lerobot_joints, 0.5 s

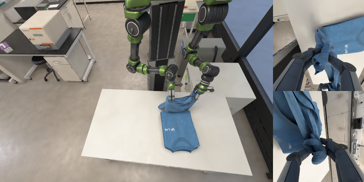R joints -50 -17 131 -2 -106 61, 355 -28 1111, 71 -8 -70, 68 -21 70, 1, tips 0 -9 144, 12 8 147, -12 9 147. L joints -3 -21 136 20 -83 163, 350 156 1113, -10 -11 -99, 90 -44 -5, 2, tips 0 19 143, 12 0 145, -12 0 145. Torso joints 844. Base. Camera 804 -296 1960, -56 1 -83, 13 99 -8
{"right_j1.pos": -49.8, "right_j2.pos": -17.2, "right_j3.pos": 130.6, "right_j4.pos": -1.9, "right_j5.pos": -106.1, "right_j6.pos": 61.1, "right_grip.pos": 1, "right_thumb_x.pos": 0.0, "right_thumb_y.pos": -9.3, "right_thumb_z.pos": 143.9, "right_index_x.pos": 11.5, "right_index_y.pos": 8.3, "right_index_z.pos": 147.0, "right_middle_x.pos": -11.5, "right_middle_y.pos": 9.2, "right_middle_z.pos": 146.8, "left_j1.pos": -2.5, "left_j2.pos": -20.5, "left_j3.pos": 136.4, "left_j4.pos": 20.1, "left_j5.pos": -83.1, "left_j6.pos": 162.9, "left_grip.pos": 1, "left_thumb_x.pos": 0.0, "left_thumb_y.pos": 18.8, "left_thumb_z.pos": 143.2, "left_index_x.pos": 11.5, "left_index_y.pos": 0.1, "left_index_z.pos": 144.7, "left_middle_x.pos": -11.5, "left_middle_y.pos": -0.5, "left_middle_z.pos": 145.4, "t1.pos": 844.3, "forward.pos": 0.0, "left.pos": 0.0, "turn_left.pos": 0.0}

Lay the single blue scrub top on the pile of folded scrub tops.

{"right_j1.pos": -40.6, "right_j2.pos": -12.3, "right_j3.pos": 125.1, "right_j4.pos": 2.2, "right_j5.pos": -107.2, "right_j6.pos": 54.4, "right_grip.pos": 0, "right_thumb_x.pos": 0.0, "right_thumb_y.pos": 19.0, "right_thumb_z.pos": 127.0, "right_index_x.pos": 11.5, "right_index_y.pos": -16.3, "right_index_z.pos": 133.4, "right_middle_x.pos": -11.5, "right_middle_y.pos": -14.2, "right_middle_z.pos": 133.9, "left_j1.pos": -6.2, "left_j2.pos": -13.4, "left_j3.pos": 128.5, "left_j4.pos": 14.8, "left_j5.pos": -79.8, "left_j6.pos": 164.1, "left_grip.pos": 0, "left_thumb_x.pos": 0.0, "left_thumb_y.pos": -7.4, "left_thumb_z.pos": 130.2, "left_index_x.pos": 11.5, "left_index_y.pos": 19.7, "left_index_z.pos": 132.7, "left_middle_x.pos": -11.5, "left_middle_y.pos": 20.1, "left_middle_z.pos": 132.4, "t1.pos": 844.4, "forward.pos": 0.1, "left.pos": 0.0, "turn_left.pos": 0.0}
